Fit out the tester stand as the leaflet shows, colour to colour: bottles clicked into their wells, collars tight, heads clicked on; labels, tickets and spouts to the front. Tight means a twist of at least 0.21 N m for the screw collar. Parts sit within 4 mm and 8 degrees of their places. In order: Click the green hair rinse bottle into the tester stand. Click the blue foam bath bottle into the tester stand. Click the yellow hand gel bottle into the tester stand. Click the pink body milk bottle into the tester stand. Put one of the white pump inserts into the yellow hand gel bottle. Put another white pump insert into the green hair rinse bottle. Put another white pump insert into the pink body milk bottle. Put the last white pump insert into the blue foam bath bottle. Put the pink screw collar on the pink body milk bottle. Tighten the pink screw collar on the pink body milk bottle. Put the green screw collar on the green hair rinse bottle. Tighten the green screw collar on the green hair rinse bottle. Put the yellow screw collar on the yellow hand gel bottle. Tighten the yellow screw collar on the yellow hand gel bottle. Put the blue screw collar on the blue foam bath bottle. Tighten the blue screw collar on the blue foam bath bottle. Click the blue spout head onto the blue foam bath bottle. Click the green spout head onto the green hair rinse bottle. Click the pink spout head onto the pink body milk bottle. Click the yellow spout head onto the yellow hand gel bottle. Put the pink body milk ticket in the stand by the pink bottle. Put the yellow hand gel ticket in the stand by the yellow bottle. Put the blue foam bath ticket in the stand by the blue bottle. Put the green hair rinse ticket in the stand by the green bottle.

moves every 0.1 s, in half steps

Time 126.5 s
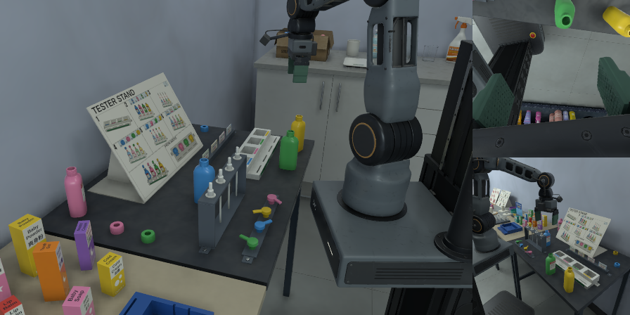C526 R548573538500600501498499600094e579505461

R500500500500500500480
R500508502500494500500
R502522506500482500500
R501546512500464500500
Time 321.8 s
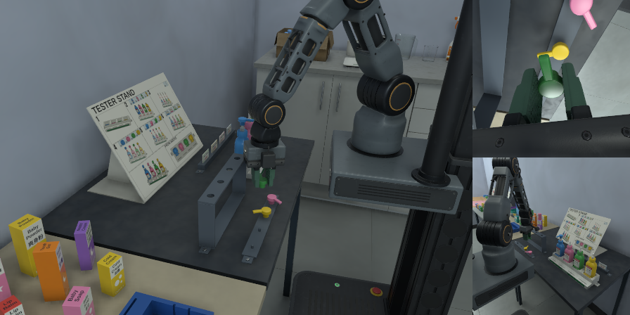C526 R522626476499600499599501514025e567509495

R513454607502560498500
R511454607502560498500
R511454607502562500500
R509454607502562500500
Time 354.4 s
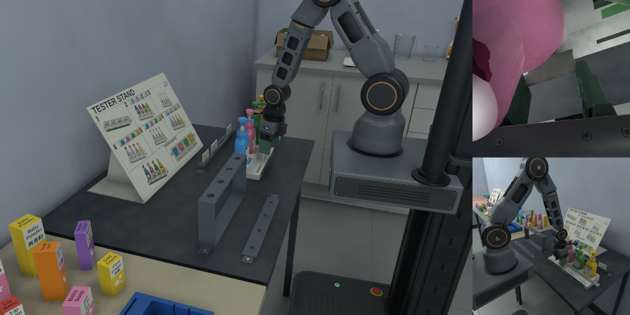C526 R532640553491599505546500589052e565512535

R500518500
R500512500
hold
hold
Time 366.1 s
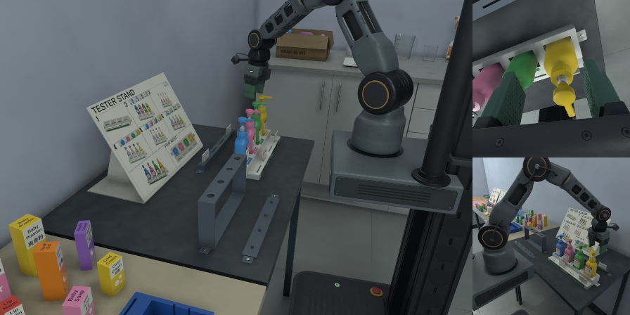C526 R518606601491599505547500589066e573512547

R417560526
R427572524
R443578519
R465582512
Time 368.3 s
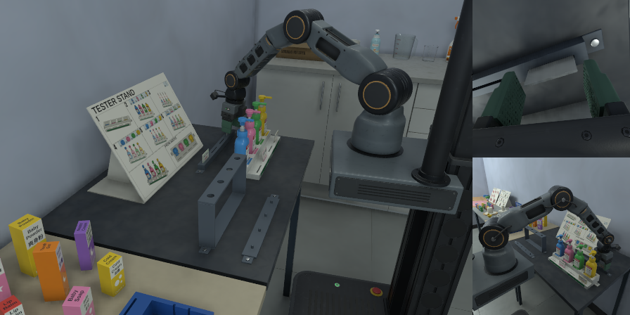C526 R500642606490599505547500589066e554540560

hold
hold
hold
hold
hold
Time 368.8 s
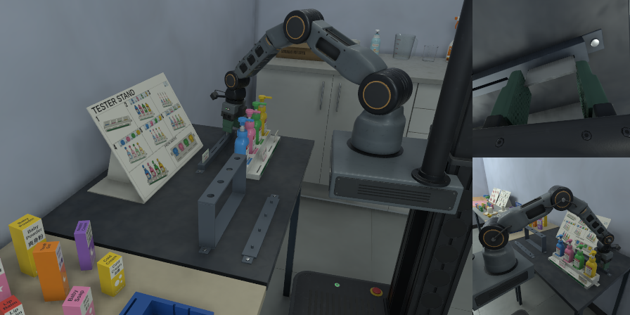C526 R500642606490599505547500589052e554540560

R500490500500500500490
R500472500
R500446500
R500418500
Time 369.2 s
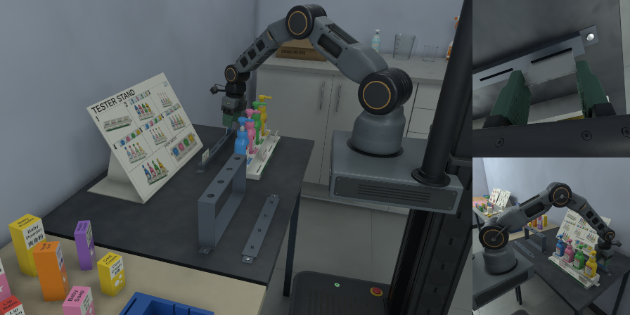C526 R500635606490599506547500589052e556536558

R504402494
R513400485
R524408469
R534416454
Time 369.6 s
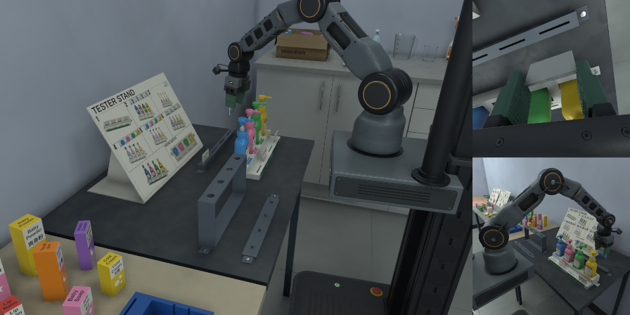C526 R503615602489599506547500588052e562523552

R543420442
R549424434498500498500
R550428428
R550434424
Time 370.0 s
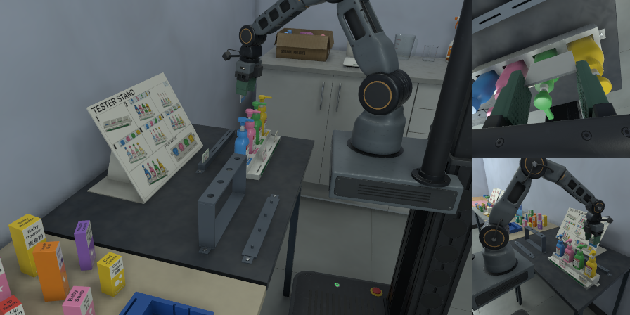C526 R512601590490599505547500588052e574509540

R548446418
R547464410
R543482404
R539494398
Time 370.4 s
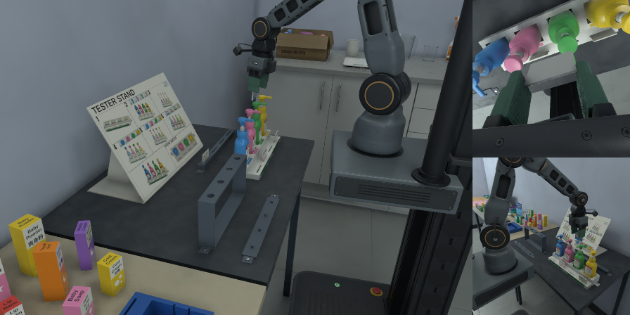C526 R522592572490599505547500588052e586500527

R535504398
R529514401
R523530409
R518552413
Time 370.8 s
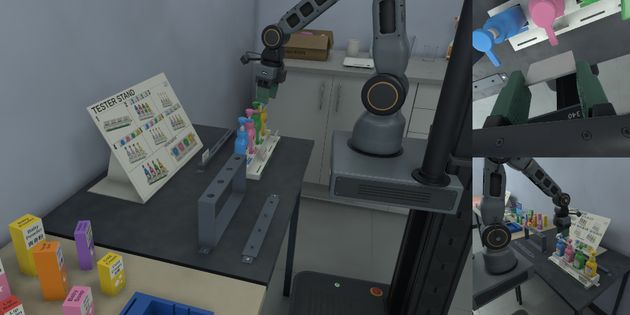C526 R528595552490599505547500589052e595497518

R514570419
R510584424
R507592432500502500500
R507596442
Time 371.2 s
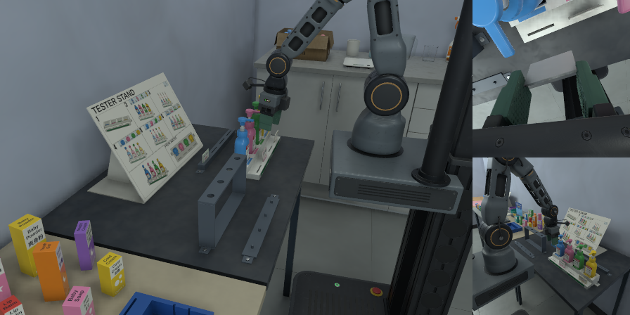C526 R530614534491599506547499588052e589498517

R506600458
R503604476
R500594490
R500570498
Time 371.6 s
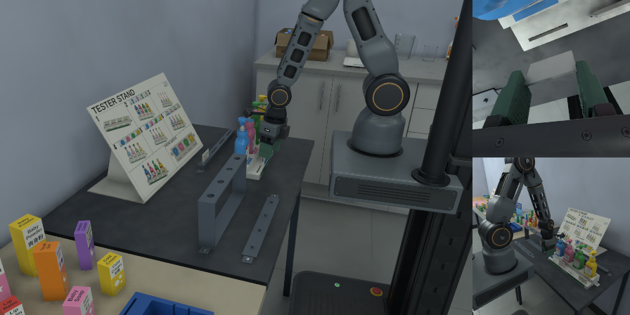C526 R531634530491599505547500588052e570505520

R500540500
R500516500
hold
R500500500
hold
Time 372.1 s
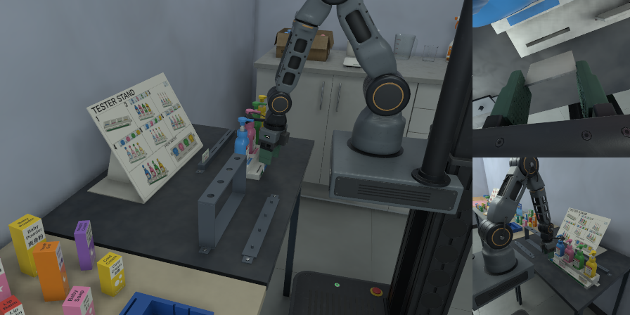C526 R531637530490599505547500588052e565508521

R494502504
R484502509
R475504513500498500500
R477506513
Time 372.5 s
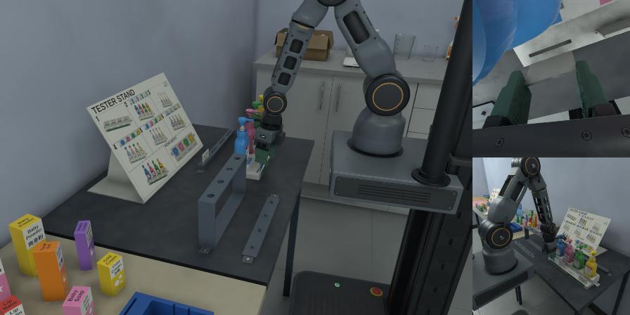C526 R527638532490599505547500589052e564509522

R484510509
R494514504
R498518500
R500520500
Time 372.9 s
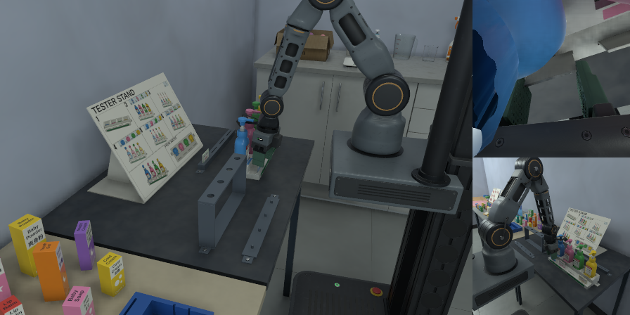C526 R526640532490599505547500589052e561512523

R500516500
hold
hold
R500502500500500500514
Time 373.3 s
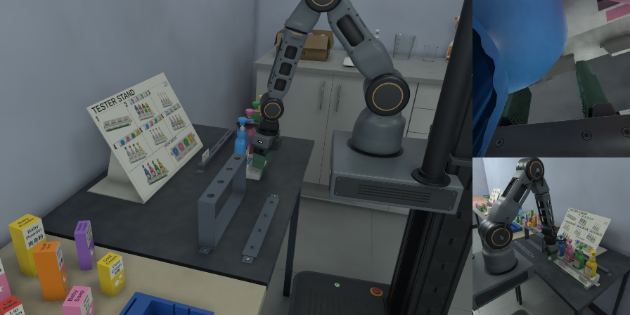C526 R526642532490599505546500589052e559513524

hold
hold
hold
hold
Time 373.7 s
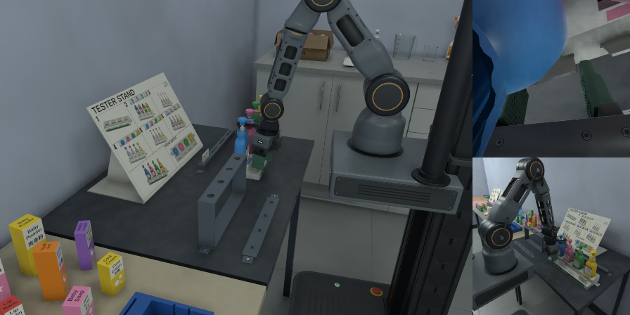C526 R526643532490599505547500588059e559513524

hold
R502496498
R512488493
R525480487
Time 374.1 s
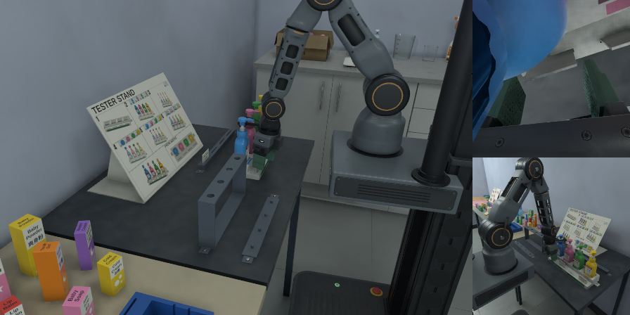C526 R527641531490599505547500589066e560512523

R529468487
R523454489
R510432495
R500414498
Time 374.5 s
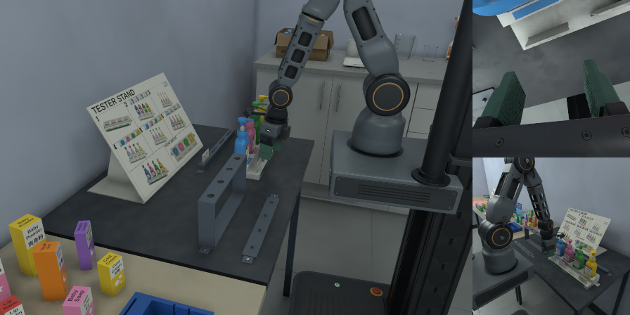C526 R531632530490599505546500589066e570505520

R488410503
R472418509
R447430517
R427440524
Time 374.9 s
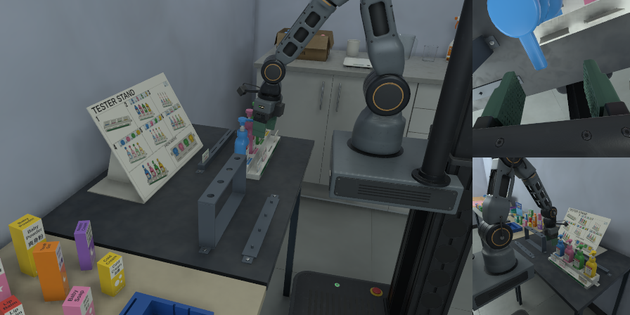C526 R524613532490599505547500589066e583500517

R410448530
R404458531
R404478531
R408504531
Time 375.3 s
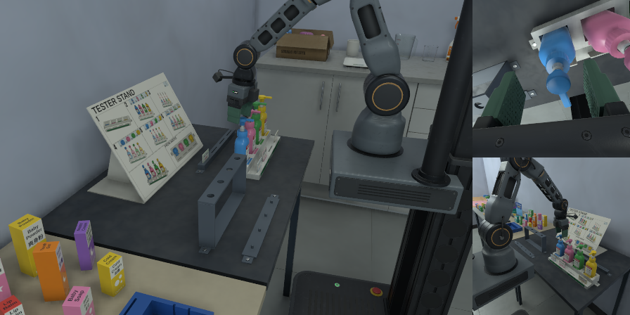C526 R504606538491599505547500589066e575503520

R412534530
R417558528
R423574526
R433582523
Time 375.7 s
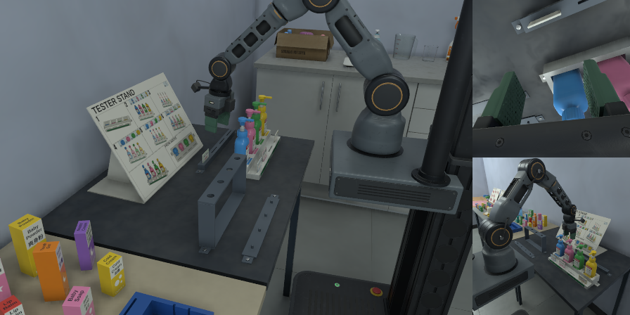C526 R487618544491599505547500588066e558514525

R451586516
R469584510
R486570505
R496554502
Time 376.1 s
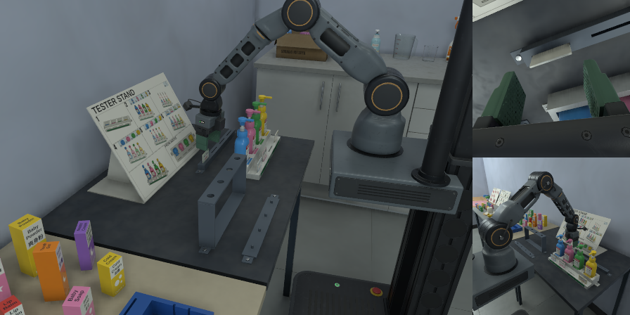C526 R482633546491599505547500588066e547526528

R500530500
hold
hold
hold
hold
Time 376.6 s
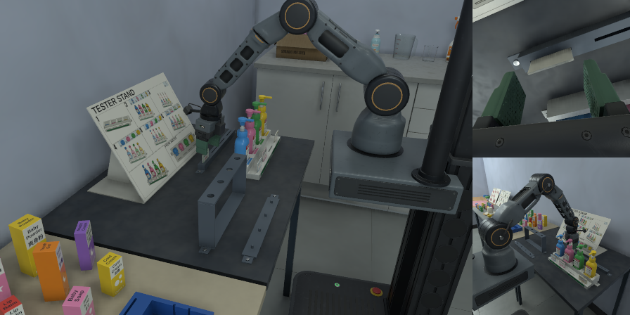C526 R482637546490599505547500589066e545528529

R500510498
R502522498498500502500
R500528500
R500526502
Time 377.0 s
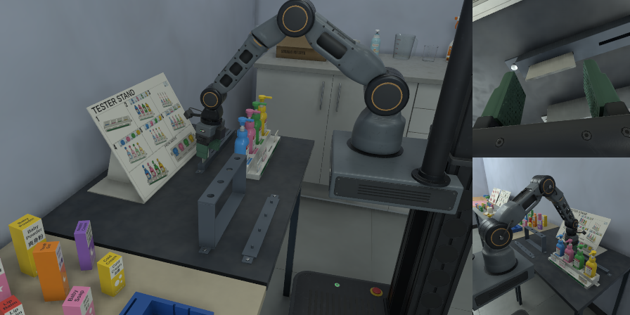C526 R482641546490599504546501589066e544530529

R500516500
hold
hold
R500500500500500500478
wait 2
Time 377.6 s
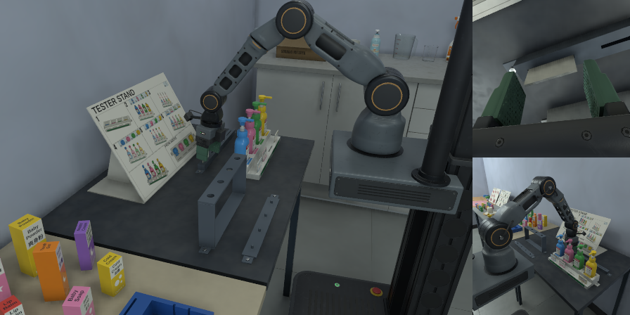C526 R482642546489599504547501589066e543531529

hold
hold
hold
hold
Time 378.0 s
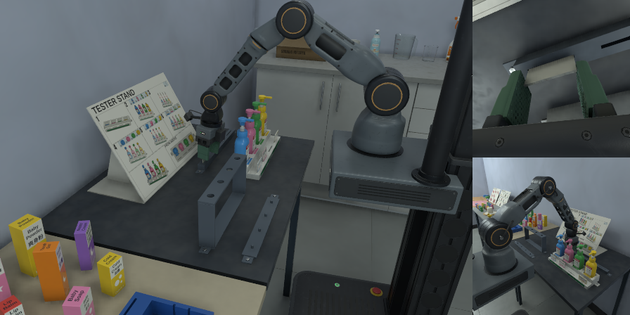C526 R482642546489599504547501589052e543531529

hold
R500496500
R500480500
R500460500
R500428500
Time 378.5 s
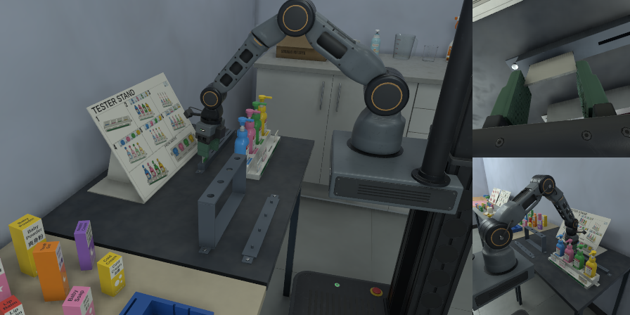C526 R482638546489599504547501589052e545529529

R504404500
R516392507
R531394514
R549400520
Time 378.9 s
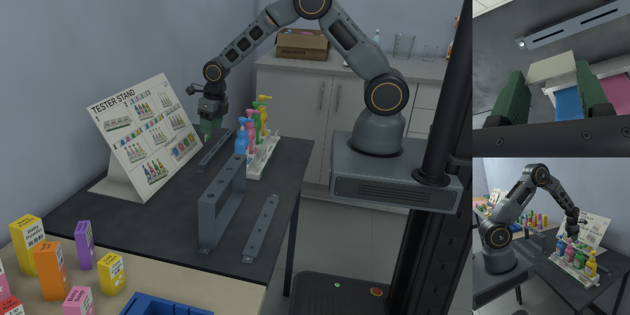C526 R485618547489599504547501588052e555517527

R563406525
R573412530
R579420532
R582438534
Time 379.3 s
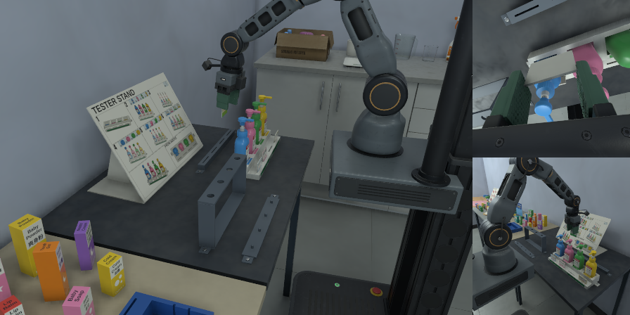C526 R499599553489599504547501589052e572505525

R588458536
R598476539
R606488541
R608504543
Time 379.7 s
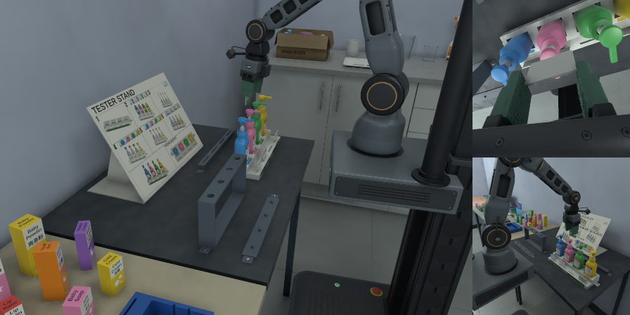C526 R516593559489599504546501589052e588499523

R604520543502502498500
R594538539
R581550532
R557564523500500498500
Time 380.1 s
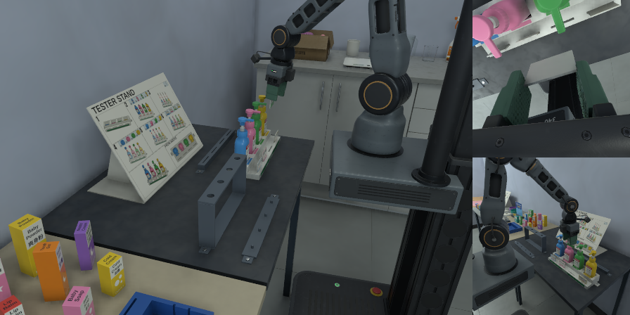C526 R538599568489599505547501588052e595498522

R535578514
R518596507
R508608502
R502612500
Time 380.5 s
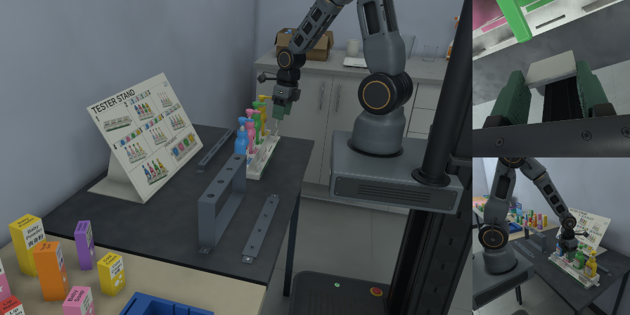C526 R543618570490599505547500588052e586502532

R500606500
R500584500
R500558500
R500528500
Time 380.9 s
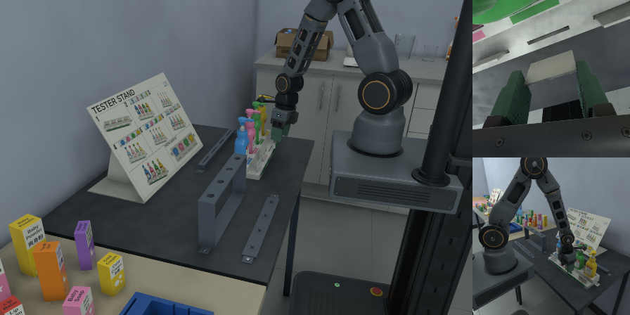C526 R543636570490599505547500588052e574510543

hold
R500500500
hold
R498500500
R488500505
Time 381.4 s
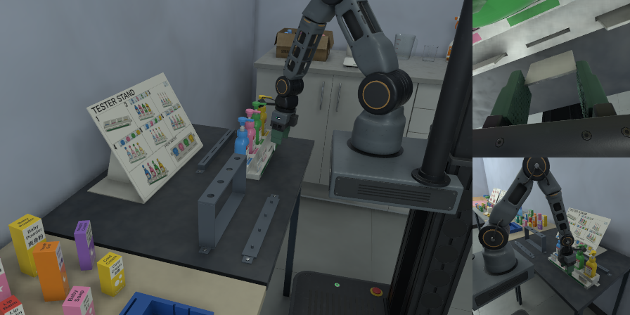C526 R543637570490599505547500588052e574510544

R477502511
R475506513
R481508511498500500500
R490512505
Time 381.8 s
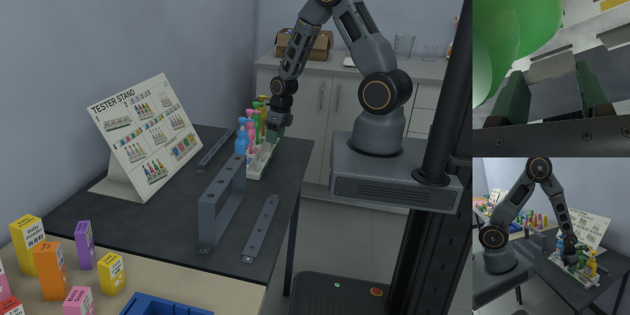C526 R539638572490599505547501588052e571513545

R496516502
R500518500
R500518500
R500512500
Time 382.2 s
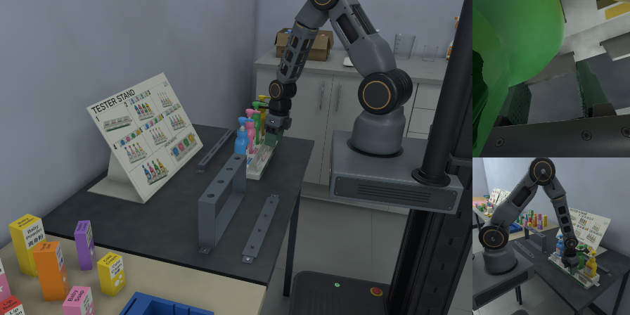C526 R538641573490599504547501588052e569515547

hold
hold
R500500500500500500514
hold
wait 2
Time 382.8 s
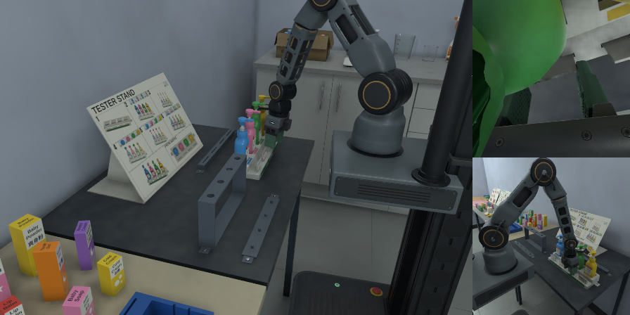C526 R538642573490599504547501588054e569515547

hold
hold
R502500498
R512492495
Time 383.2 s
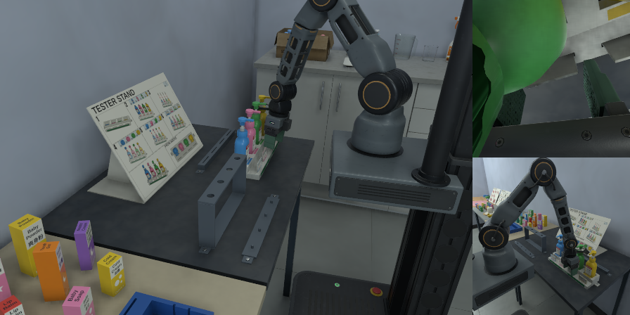C526 R538642572490599504547501588066e569515547

R523482489
R527472485
R525464485
R521450489
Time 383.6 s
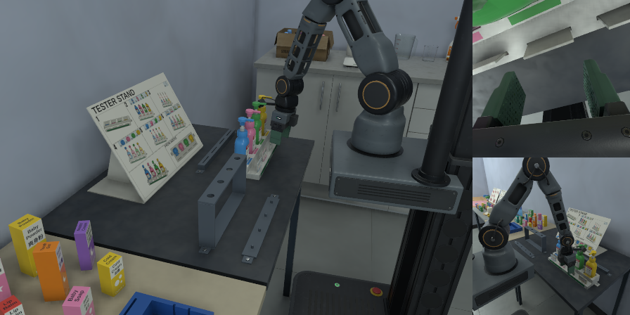C526 R544636570490599504547501588066e574510544

R516434493
R518416491
R523406487
R525404487
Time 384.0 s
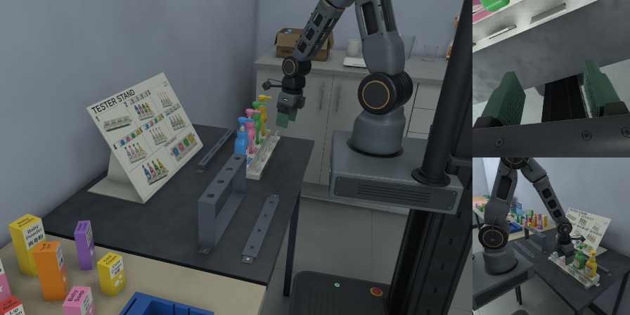C526 R547621568490599505547501588066e587501532

R525412487
R518432491
R512454493
R506478496
